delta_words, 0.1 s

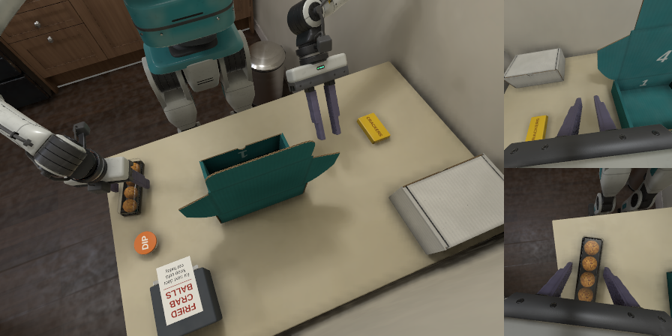R -371 647 273, -2 98 18, 99 0 10, 76. L 158 545 361, 25 71 -66, -94 0 -35, 30. Camera 1471, -5 90 44, 100 5 0

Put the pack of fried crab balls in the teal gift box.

R down 5 tipaway 0 close 29 L right 0
